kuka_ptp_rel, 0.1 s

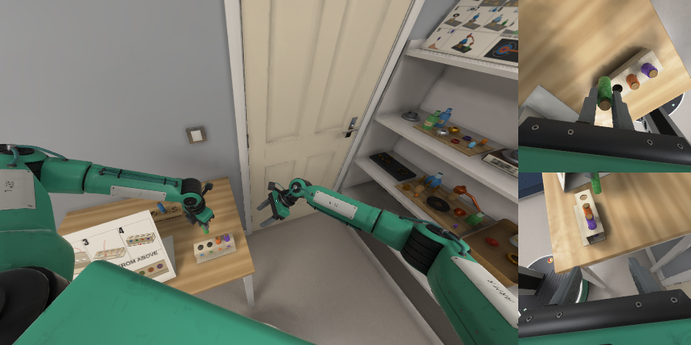R joints 62 12 -88 74 -74 56 -69, 534 138 147, -31 63 -71, 90 45 0, 70. L joints 85 67 -121 119 69 -62 44, 429 354 139, 0 1 -100, -24 -97 -1, 21. Torso joints 818. Base. Camera 135 27 794, 69 21 -69, 29 -96 0

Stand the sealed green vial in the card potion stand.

R: PTP_REL {A1 -0.01, A2 -0.04, A3 0.01, A4 -0.10, A5 0.03, A6 0.03, A7 -0.06}
L: PTP_REL {A1 -1.36, A2 -0.70, A3 -0.29, A4 0.62, A5 -1.93, A6 0.47, A7 2.14}
L: GRIP(16.5)
